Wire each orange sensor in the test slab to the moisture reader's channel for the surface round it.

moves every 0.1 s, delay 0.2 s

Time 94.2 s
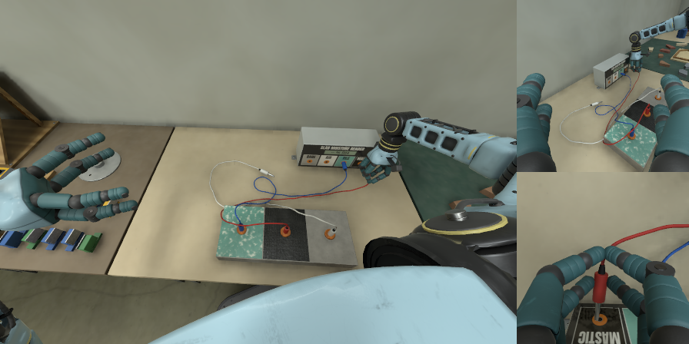C555 R606645347499598480400499498000t519495630i519508631m481511631r481483631e614561288 L441560293578516561561504421112t519566631i519434631m481434631r481566631e416611214

hold
hold
hold
R500499503501498500500i500496499
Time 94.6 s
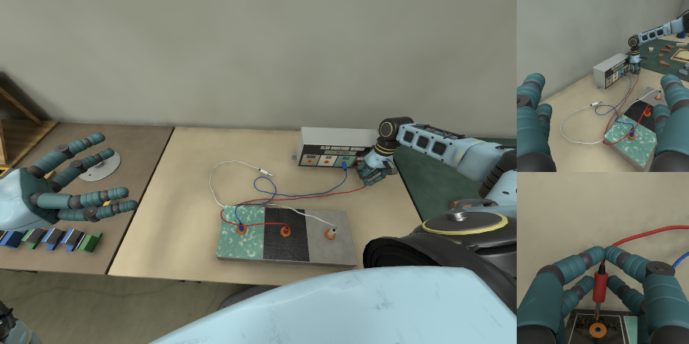C555 R606649348500598481400500498000t519495630i519508631m481511631r481483631e613563289 L441560293578516561561504421112t519566631i519434631m481434631r481566631e416611214

R501499506502496500500
R501499508
R501499507
R500499506501499500500
R500499506
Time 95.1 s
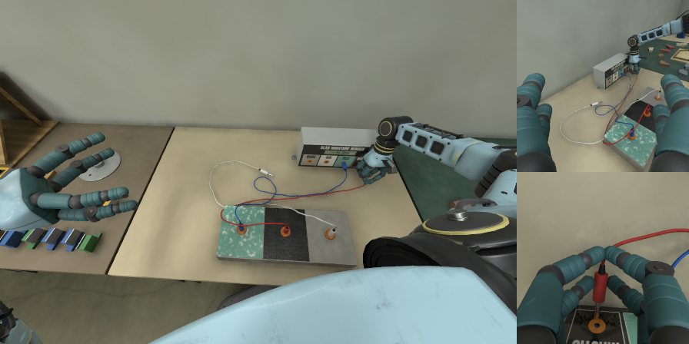C555 R606649350501598482400499494000t519495630i519508631m481511631r481483631e612565290 L441560293578516561561504421112t519566631i519434631m481434631r481566631e416611214

R500498507
R500499507
hold
hold
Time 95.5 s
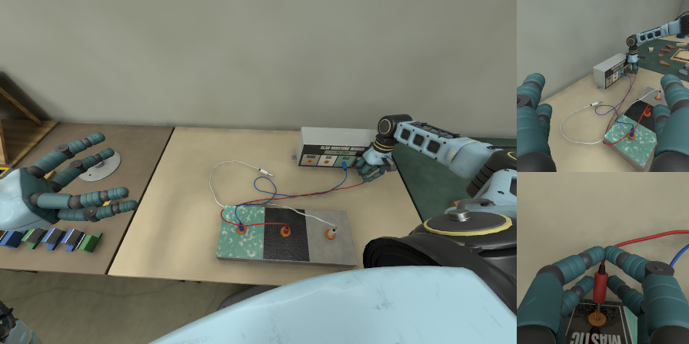C554 R607649353500598483400499494000t519495630i519508631m481511631r481483631e611566292 L441560293578516561561504421112t519566631i519434631m481434631r481566631e416611214

hold
hold
R499499502505503500500
R499499505510506500500
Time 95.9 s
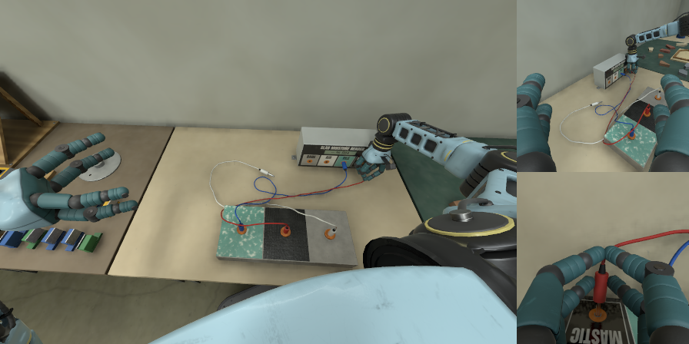C554 R607649354501598483400499494000t519495630i519508631m481512631r481484631e610567292 L441560293578516561561504421112t519566631i519434631m481434631r481566631e416611215

R499498506514508500500
R499498506514509500500
R499498504510506500500
hold
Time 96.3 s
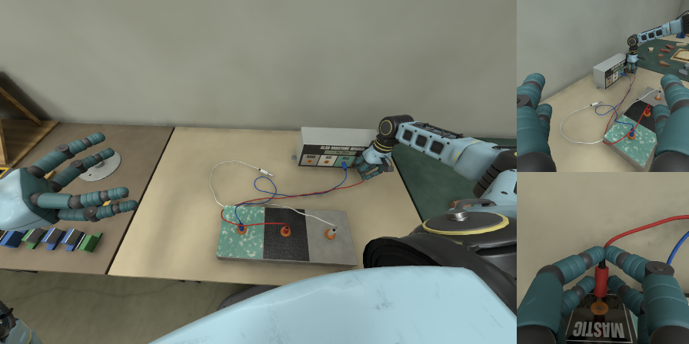C554 R606649356500600495400500501000t519495630i519508631m481512631r481484631e613563289 L441560293578515561561504421112t519566631i519434631m481434631r481566631e416611215

R500499501
hold
hold
Rt500501499
Rt500496500i500501499m500498498r500502499
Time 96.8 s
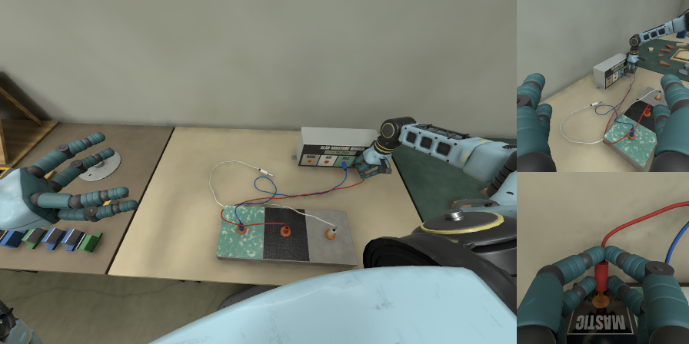C554 R606649357500600500400500504000t519495630i519508631m481511631r481485631e614561288 L441560293578516561561504421112t519566631i519434631m481434631r481566631e416611215

Rt500487501i500510500m500503499r500499500
Rt500482501i500516501m500507500r500496501
Ri500514501m500507501
Rt500493500i500507500
Rt500499500m500503500
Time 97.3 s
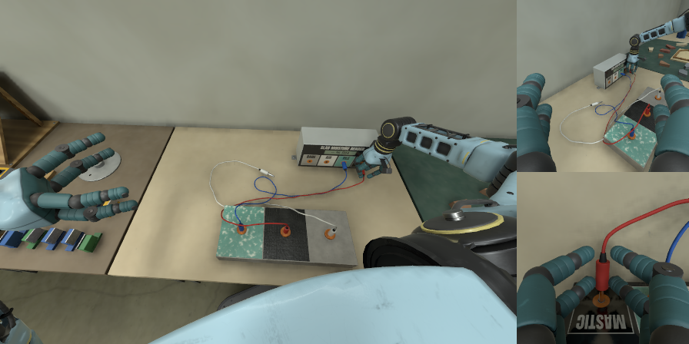C555 R606649357500600500400500504025t519479631i519520631m481516631r481482631e614561288 L441560293578516561561504421112t519566631i519434631m481434631r481566631e416611214

Rt500501500i500499500
Rt500502500
R500501496i500498500
R500502494t500502500
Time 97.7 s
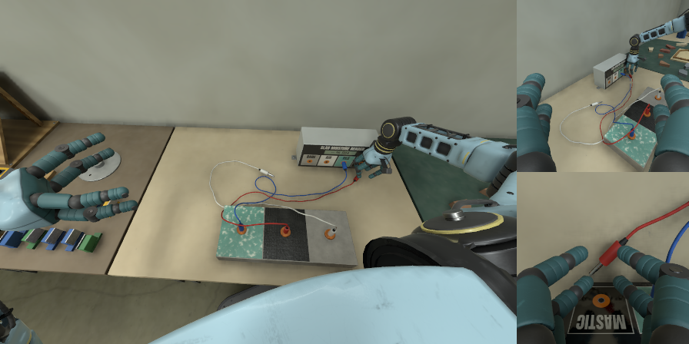C554 R606649357500600500400500504027t519478631i519522631m481519631r481481631e614561288 L441560293578516561561504421112t519566631i519434631m481434631r481566631e416611214

R500503491
R500503491i500499500
R500502493
Rt500501501i500498500
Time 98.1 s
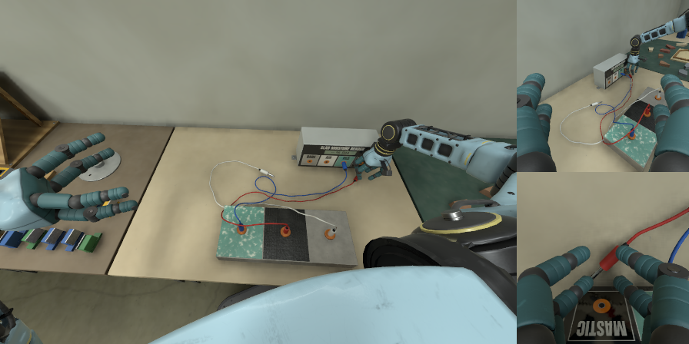C555 R606650355500600500400500504024t519480631i519520631m481519631r481481631e615560287 L441560293578516561561504421112t519566631i519434631m481434631r481566631e416611214

Ri500499500
Rt500501500
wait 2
R497498498500507500500t500496500i500504500m500504500r500496500
R494497497499514500500
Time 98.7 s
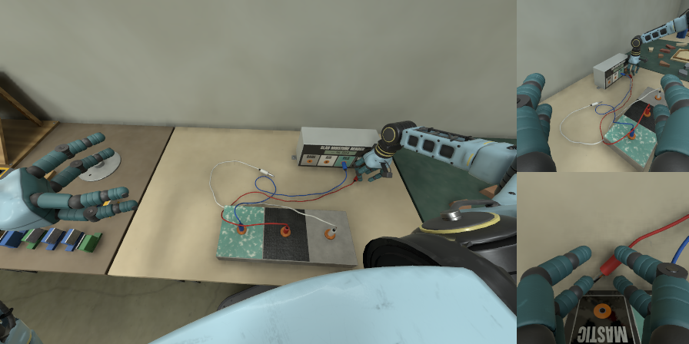C555 R606650354500600500400500504022t519481631i519519631m481519631r481481631e615560287 L441560293578516561561504421112t519566631i519434631m481434631r481566631e416611214

R493497496499519500500
R492496496499521500500
R492496496499521500500
R492496496499521501500
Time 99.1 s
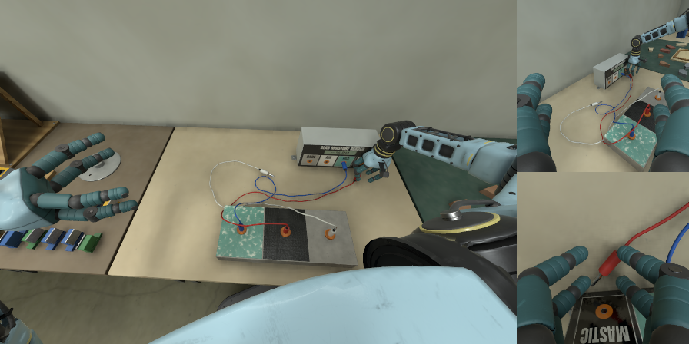C554 R605650354500600499402500520029t519477631i519523631m481523631r481478631e615559287 L441560293578516561561504421112t519566631i519434631m481434631r481566631e416611214

R492496496498521501500
R492496496498520501500
R492496496498520500500
R493497496499519500500
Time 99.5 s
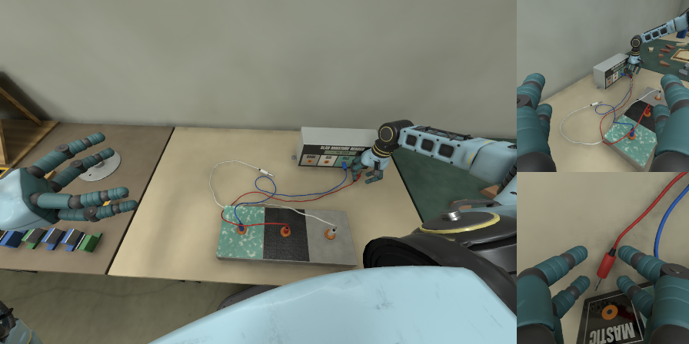C554 R602649352498600497410500543030t519477631i519523631m481523631r481477631e615559287 L441560293578516561561504421112t519566631i519434631m481434631r481566631e416611214

R495497497499514500500
hold
hold
hold
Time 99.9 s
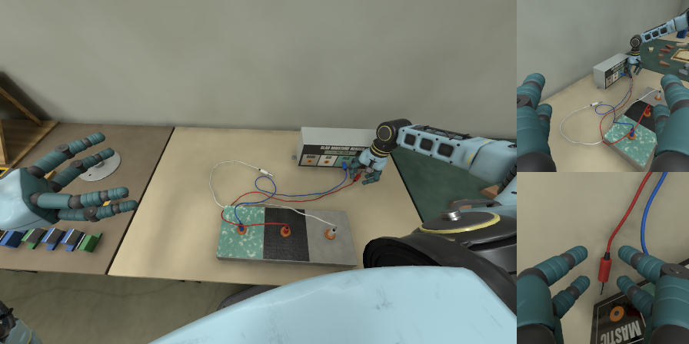C554 R600648352498600496420501561030t519477631i519523631m481523631r481477631e616559287 L441560293578516561561504421112t519566631i519434631m481434631r481566631e416611214

hold
R499506498500501500500
R498512498
R498518498501502501500
R498518498
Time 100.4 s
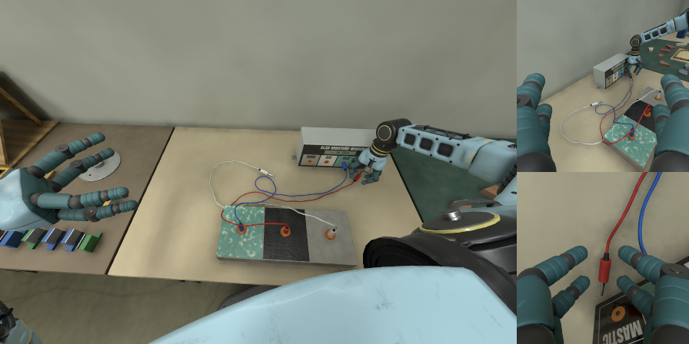C554 R600649352498600496421501562030t519477631i519523631m481523631r481477631e615560287 L441560293578516561561504421112t519566631i519434631m481434631r481566631e416611215

R499515498
R499511498
hold
hold
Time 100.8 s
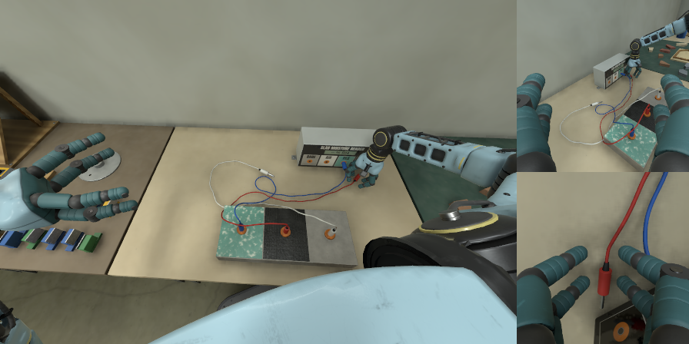C555 R600655351496600496422499563030t519477631i519523631m481523631r481477631e614563287 L441560293578516561561504421112t519566631i519434631m481434631r481566631e416611214

hold
hold
R499500499t500505500i500495500m500495500r500506500
R499501499
Rt500505500i500495500m500495500r500506500
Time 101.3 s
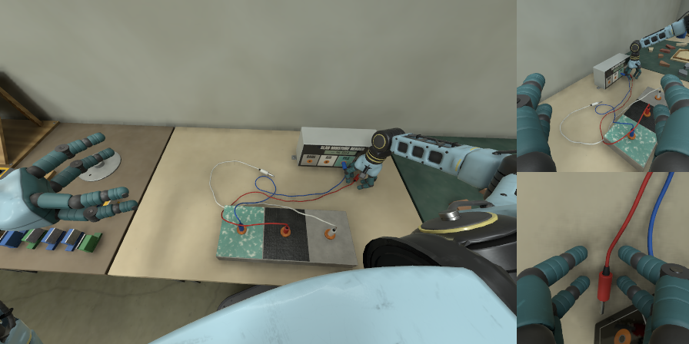C554 R600656351496600497422499563028t519478631i519522631m481523631r481478631e614563287 L441560293578516561561504421112t519566631i519434631m481434631r481566631e416611215

R500501499t500505500i500495500m500495500r500506500
R500501499t500505500i500495500m500495500r500506500
R500501499t500505500i500495500m500495500r500506500
Rt500505500i500495500m500495500r500506500
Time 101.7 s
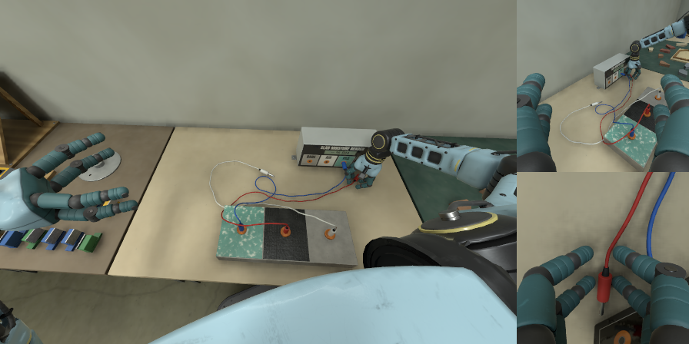C554 R600657351496600497422499563015t519485631i519516631m481517631r481485632e614564288 L441560293578516561561504421112t519566631i519434631m481434631r481566631e416611215

Rt500505500i500495500m500500499r500501499
R499502499t500505500i500495500m500501500r500501499
Rt500505500i500495500
Rt500505500i500494500
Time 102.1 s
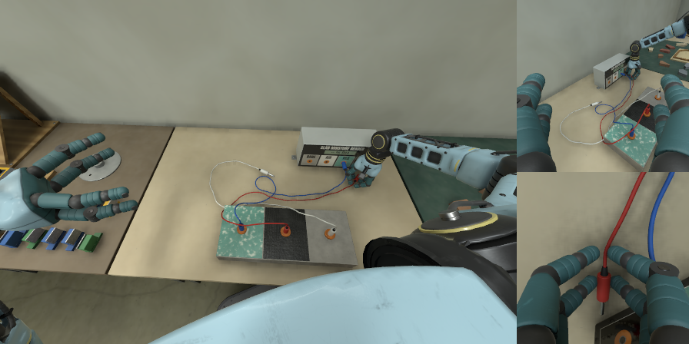C554 R600657351497600497422500563004t519491631i519511631m481516631r481486632e614564288 L441560293578515561561504421112t519566631i519434631m481434631r481566631e416611215

Rt500505500i500494500r500501500
Rt500506500i500493500
Rt500507499i500492499
Rt500510495i500485493m500488496r500512496
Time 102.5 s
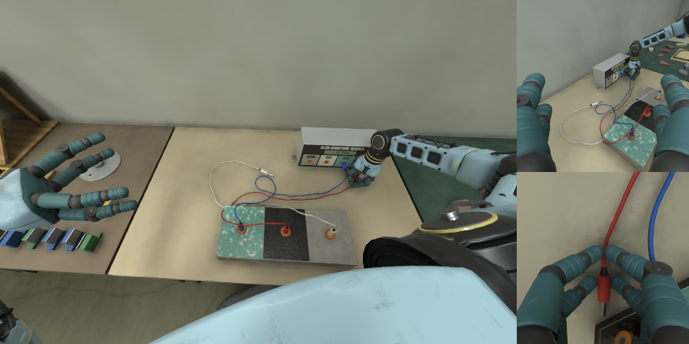C554 R600657351497600497422500563000t519493633i519509633m481516631r481486631e614564288 L441560293578515561561504421112t519566631i519434631m481434631r481566631e416611215

Rt500524485i500465477m500467482r500532482
Rt500535473i500453457m500454465r500545464
Rt500537470i500451451m500453459r500547458
hold
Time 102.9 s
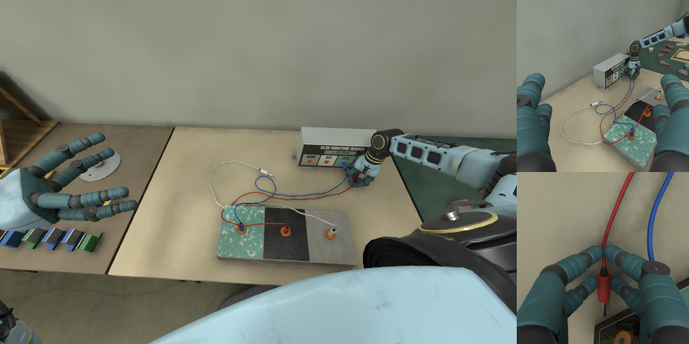C554 R600657351497600497422499563000t519494633i519508633m481513631r481488631e614564288 L441560293578516561561504421112t519566631i519434631m481434631r481566631e416611215

Rt500534472i500453453m500454460r500546459
Rt500534473
R500499499
R501495498
R503490497499497500500
R506485496499491500500
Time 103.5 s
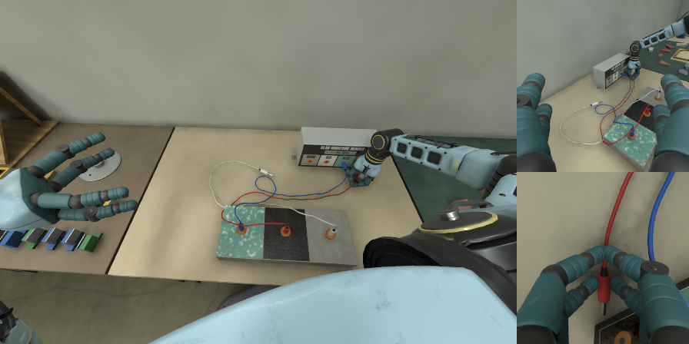C554 R600656351497600497422500563000t519497631i519506632m481513631r481489631e614564287 L441560293578516561561504421112t519566631i519434631m481434631r481566631e416611215

R508482495499485501500
R509483494499481501500
R510485494499479501500
R509489494499478500500
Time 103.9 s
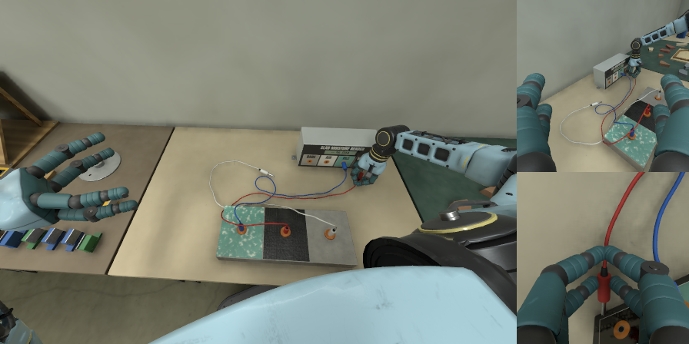C554 R602651350497600495414500551000t519497631i519506632m481513631r481489631e616560286 L441560293578516561561504421112t519566631i519434631m481434631r481566631e416611215

R509492495499477500500
R507496496499477500500
R506498497499478500500
R504499497499479500500
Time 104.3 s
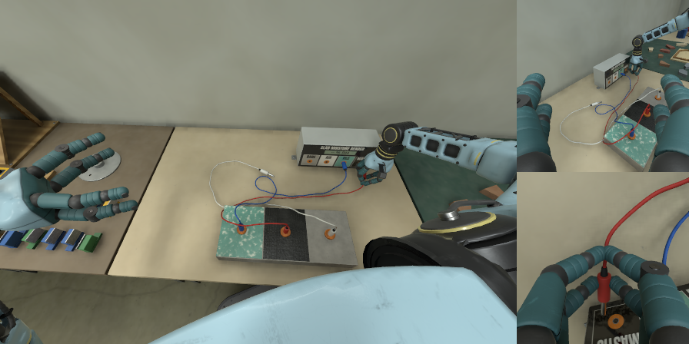C554 R605649348498600493404500527000t519497631i519506632m481513631r481489631e616557286 L441560293578516561561504421112t519566631i519434631m481434631r481566631e416611215

R503499497499482500500
R501499498499488500500
hold
R500499499
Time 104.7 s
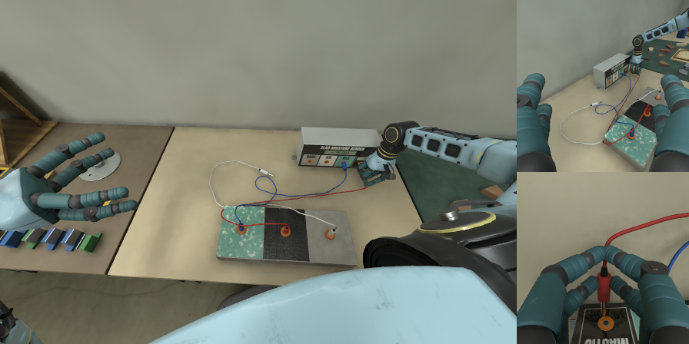C554 R607649348499600491400500505000t519497631i519506632m481513631r481489631e616557286 L441560293578516561561504421112t519566631i519434631m481434631r481566631e416611214

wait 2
R500499502502500500500
R501499505504500500500
R501499507
R501499506
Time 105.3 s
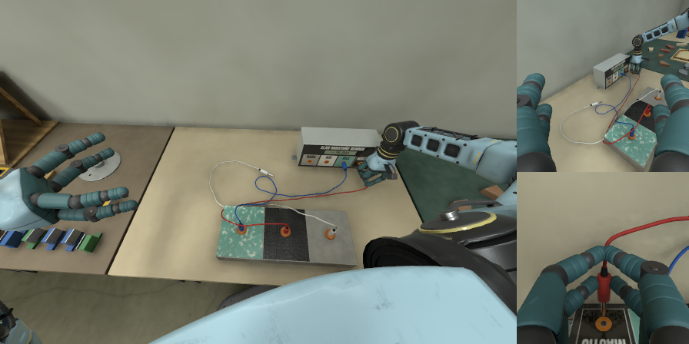C554 R607649348499600492400500504000t519497631i519506632m481513631r481489631e616557286 L441560293578516561561504421112t519566631i519434631m481434631r481566631e416611214

R500499506
R500499506
R500499506
R500499506
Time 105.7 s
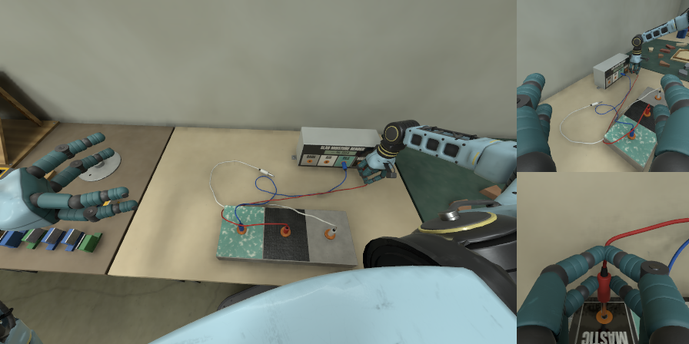C554 R607649351499600494400500504000t519497631i519506632m481513631r481489631e616559286 L441560293578516561561504421112t519566631i519434631m481434631r481566631e416611214

hold
hold
hold
hold
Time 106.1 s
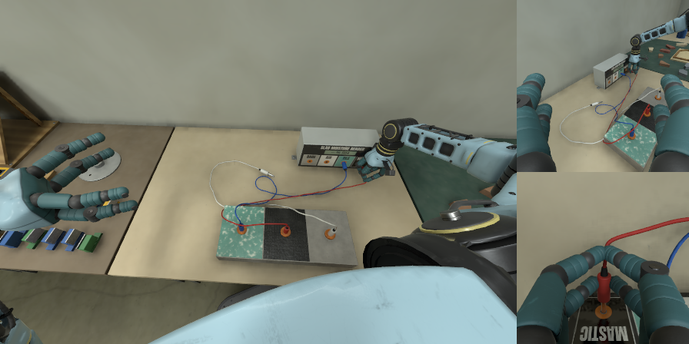C554 R607649353499600494400499504000t519497631i519506632m481513631r481489631e615561287 L441560293578516561561504421112t519566631i519434631m481434631r481566631e416611214

R501499503502499500500
R501499507503499500500
R501499511
R500499514502500500500
R500500515
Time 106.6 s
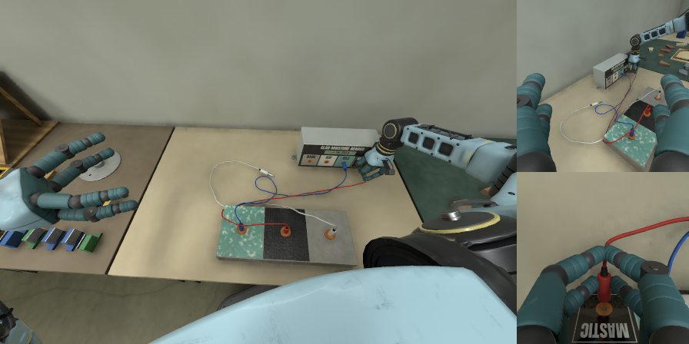C554 R607649355499600497400499503000t519497631i519506632m481513631r481489631e614562288 L441560293578515561561504421112t519566631i519434631m481434631r481566631e416611215

R501499515
R501499514
R500499513
R500499510
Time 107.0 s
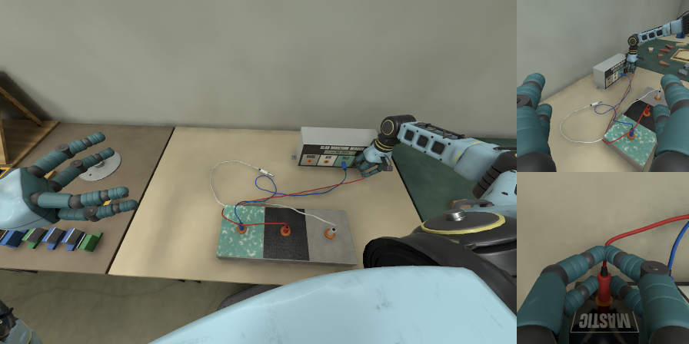C554 R607649359499600496400499503000t519497631i519506632m481513631r481489631e612566291 L441560293578515561561504421112t519566631i519434631m481434631r481566631e416611215

hold
hold
hold
hold
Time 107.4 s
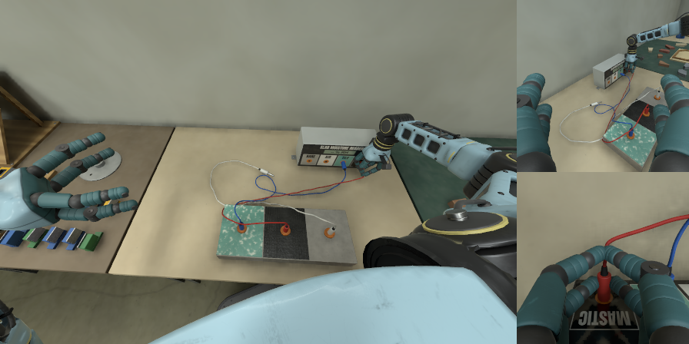C554 R607649361499600496400500503000t519497631i519506632m481513631r481489631e611567293 L441560293578515561561505421112t519566631i519434631m481434631r481566631e416611216

R500499502
R500499496
R500499495
hold
R499499496
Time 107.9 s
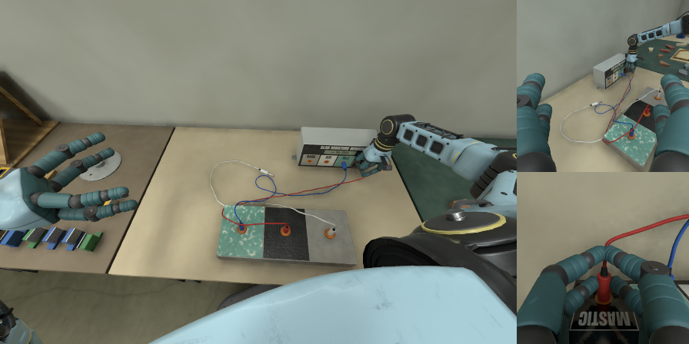C554 R607649358499600497400500503000t519497631i519506632m481513631r481489631e613564289 L441560293578516561561504421112t519566631i519434631m481434631r481566631e416611215

hold
hold
hold
R499499498t500530477i500456459m500456465r500542464
R500499499t500512490i500475481m500473484r500525484
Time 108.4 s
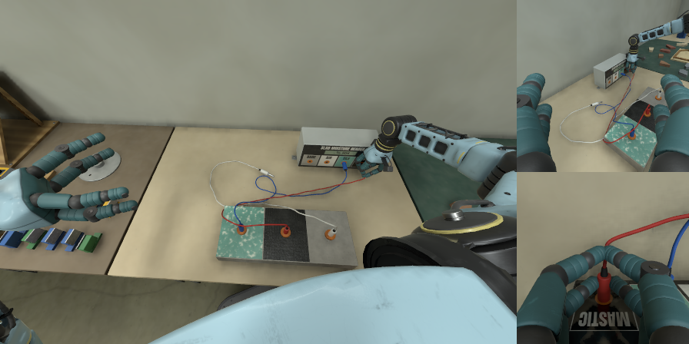C555 R607649358499600498400499503000t519497631i519506632m481513631r481489631e613563288 L441560293578516561561504421112t519566631i519434631m481434631r481566631e416611214

R500499500t500490499i500504497m500498498r500499498
R500498499t500482500i500516499m500508500r500489500
R500493498t500481501i500519500m500510500r500488500
R500488496t500487502i500518501m500510501r500489501
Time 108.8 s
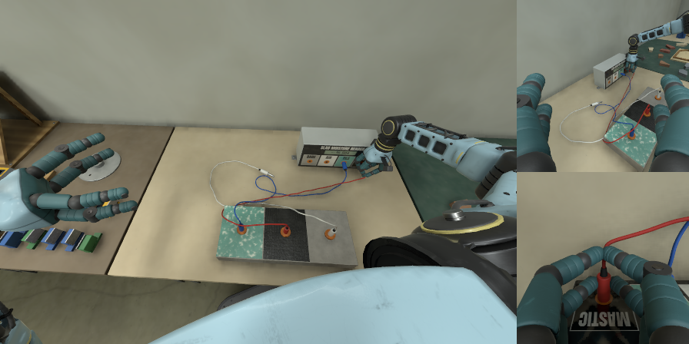C555 R607649358499600497400499503005t519489630i519510630m481516631r481486630e613564289 L441560293578516561561504421112t519566631i519434631m481434631r481566631e416611214

R499481494500502500500t500496501i500508501m500504501r500496501
R497474492500506500500i500501500
R494463491500512500500i500497500m500499500r500501500
R490454491500517500500
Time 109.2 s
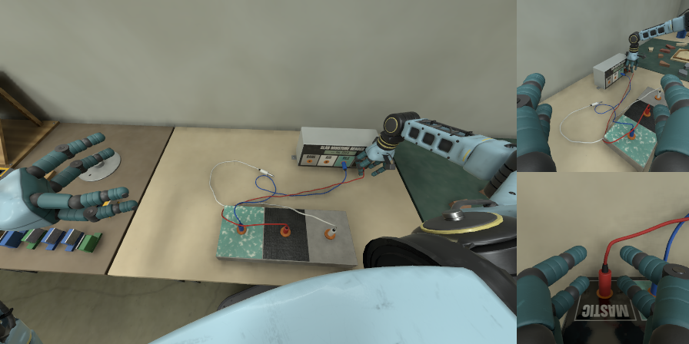C555 R607643357499600498400500506032t519477631i519525631m481523631r481477631e615560287 L441560293578516561561504421112t519566631i519434631m481434631r481566631e416611214

R484449493500521500500
R477450497499523500500
R467456500499523501500
R458465503499523501500
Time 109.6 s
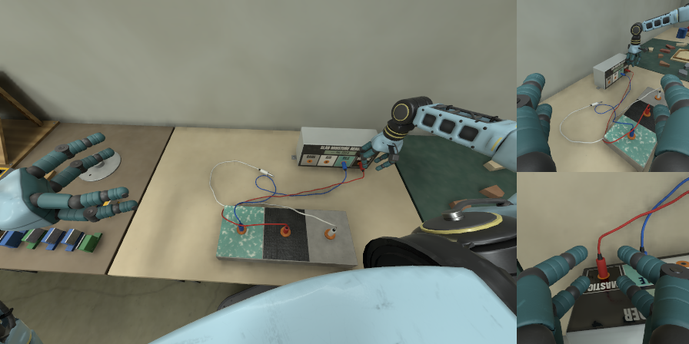C554 R603628355499600498404500528029t519477631i519522631m481523631r481478631e617550284 L441560293578515561561504421112t519566631i519434631m481434631r481566631e416611215

R451474504500523501500
R447482505500524500500
R444489505500524500500e487525519
R443494505500524501500
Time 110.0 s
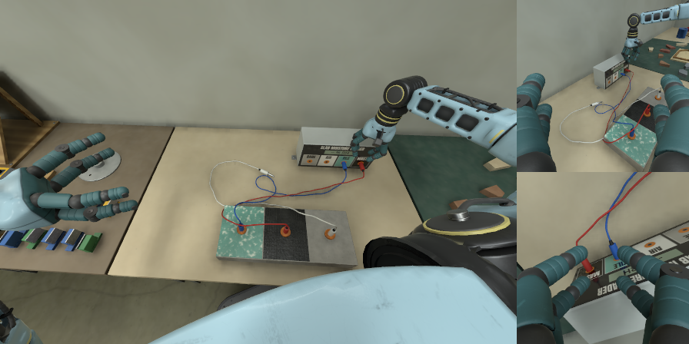C554 R587618357498600498415500553028t519477631i519522631m481523631r481478631e616554287 L441560293578516561561504421112t519566631i519434631m481434631r481566631e416611215

R443497506500523501500
R443498506500523501500
R443499505500523501500
R443499505500524500500
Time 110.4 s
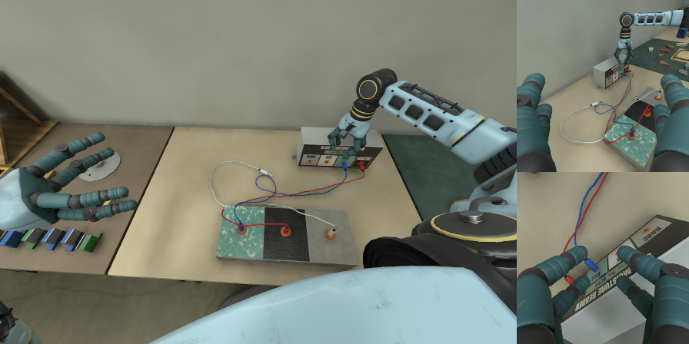C555 R568616359497600498433500574028t519477631i519522631m481523631r481478631e610563295 L441560293578516561561504421112t519566631i519434631m481434631r481566631e416611215

R443499505500524500500
R443499505500523501500
R443500505501523501500
R443500505501523501500
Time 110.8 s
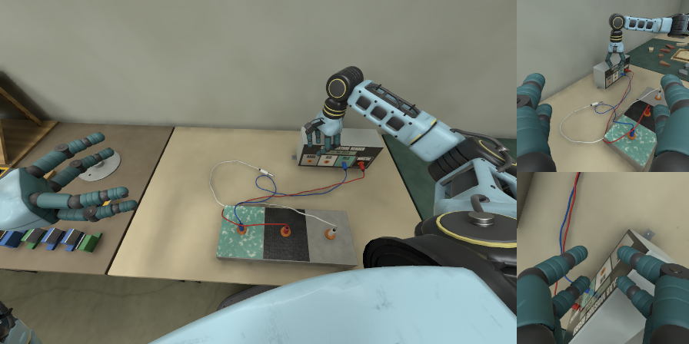C555 R549616361497600498456500590028t519477631i519522631m481523631r481478631e599571303 L441560293578516561561504421112t519566631i519434631m481434631r481566631e416611214

R443501505501524500500
R443503505500523500500
R444507505500523501500
R446513505501523501500
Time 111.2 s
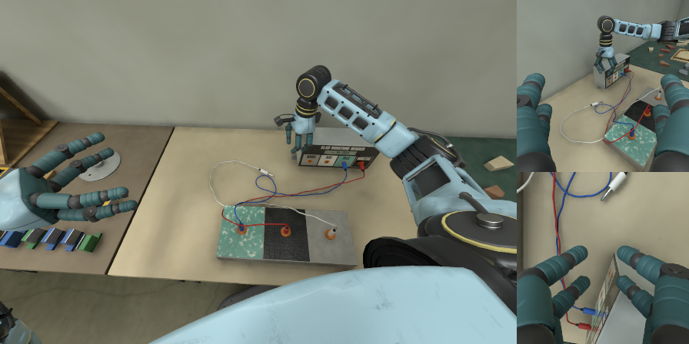C555 R529617363496600499482500598028t519477631i519522631m481523631r481478631e585576310 L441560293578516561561504421112t519566631i519434631m481434631r481566631e416611214

R451522504501523501500
R457531503501523500500
R466541502501524500500
R474547502501523501500
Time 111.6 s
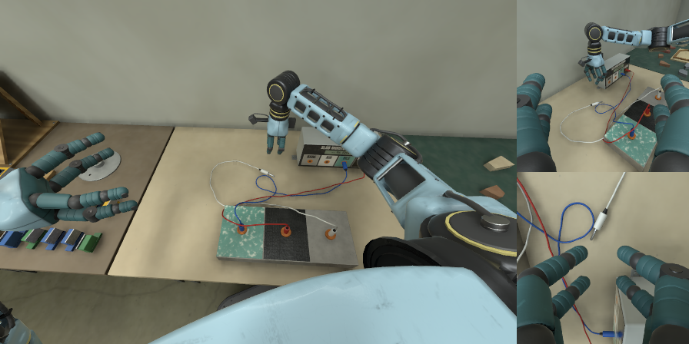C555 R512623365496600500510501600028t519477631i519522631m481523631r481478631e570580314 L441560293578516561561504421112t519566631i519434631m481434631r481566631e417611214

R482549501501522501500e481514494
R489547500501520501500
R495537500501515501500
R499526499501510501500
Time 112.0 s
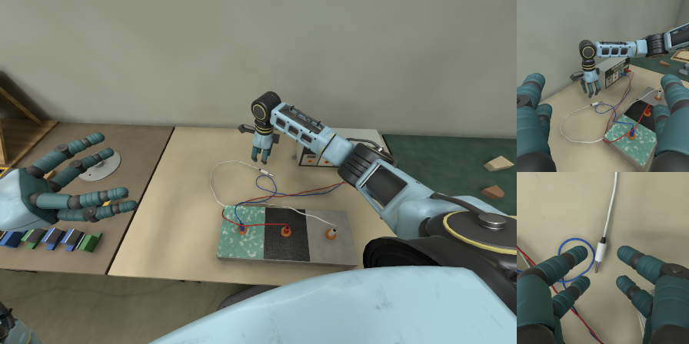C555 R504639365496600501536500593028t519477631i519522631m481523631r481478631e562585312 L441560293578516561561504421112t519566631i519434631m481434631r481566631e417611214

R501514499
R501506499501502500500
hold
hold
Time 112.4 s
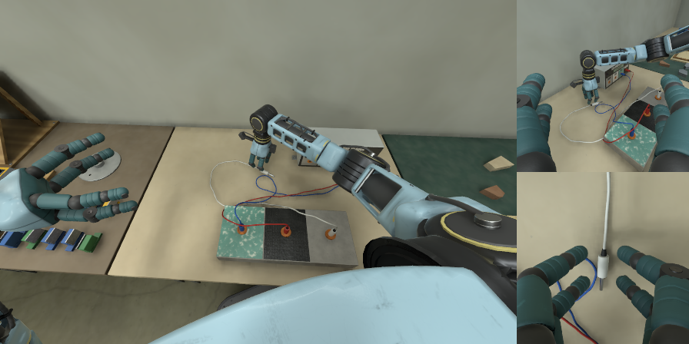C555 R503646366496600502544500590028t519477631i519522631m481523631r481478631e561587311 L441560293578515561561504421112t519566631i519434631m481434631r481566631e417611214

hold
hold
hold
R502500499
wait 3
